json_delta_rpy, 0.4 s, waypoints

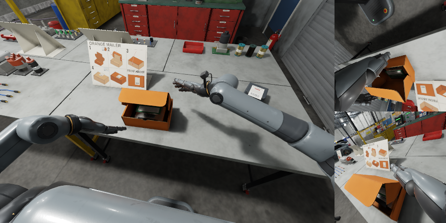R 549 57 223, -36 73 -58, 93 29 -22, 28, tips 58 103 74, 33 142 97, 6 153 102, -22 144 97. L 405 337 222, 98 4 -21, 15 55 82, 26, tips 58 -103 74, 33 -143 96, 6 -148 108, -22 -144 97. Base. Camera 124 14 653, 61 12 -78, 19 -98 0

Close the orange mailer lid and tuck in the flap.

{"right": {"position": {"x": 6.2, "y": 4.6, "z": 2.6}, "rotation": {"roll": -4.5, "pitch": -1.9, "yaw": 12.2}, "thumb": {"thumb_x": 0.2, "thumb_y": -0.2, "thumb_z": 0.2}, "index": {"index_x": 0.0, "index_y": 0.6, "index_z": -0.5}, "middle": {"middle_x": 0.0, "middle_y": 0.1, "middle_z": -0.1}, "ring": {"ring_x": 0.3, "ring_y": -0.3, "ring_z": 0.0}}, "left": {"position": {"x": -8.0, "y": -13.4, "z": -14.8}, "rotation": {"roll": -17.6, "pitch": 16.6, "yaw": 14.8}, "grip": 0.28, "index": {"index_x": -0.1, "index_y": -0.1, "index_z": -0.1}, "middle": {"middle_x": 0.0, "middle_y": -4.9, "middle_z": -6.0}, "ring": {"ring_x": 0.2, "ring_y": 0.8, "ring_z": 0.4}}}
